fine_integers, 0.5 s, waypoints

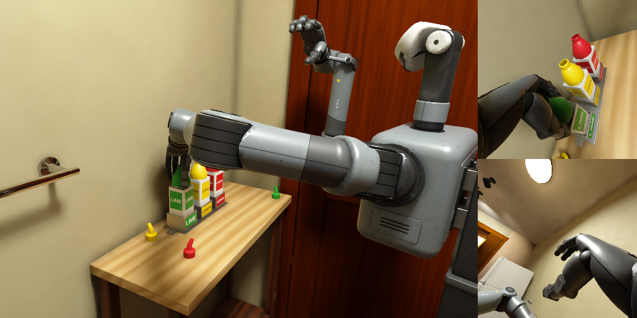R 368 19 572, -19 93 -32, 6 33 94, 68, tips 17 4 124, 27 89 125, 6 89 125, -16 89 121. L 652 208 163, -1 1 -100, -88 47 1, 59, tips 16 -8 124, 27 -84 125, 6 -84 125, -15 -77 121. Base. Camera -113 829 521, 63 -73 -28, -75 -66 4
36827,1859,57231,845,-24055,-17110,6836,1673,425,12364,2741,8893,12471,560,8928,12481,-1633,8868,12120,65212,20830,16262,16192,-26876,-175,5902,1594,-817,12367,2689,-8350,12480,560,-8386,12471,-1524,-7672,12123,0,0,0

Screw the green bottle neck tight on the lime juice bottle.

36913,1831,57201,806,-24061,-17120,6890,1686,384,12364,2783,8834,12468,560,8903,12482,-1680,8884,12121,65287,20585,16229,27178,-15638,-39,5964,1606,-838,12365,2661,-8351,12480,560,-8346,12474,-1500,-7702,12123,-2,0,-1
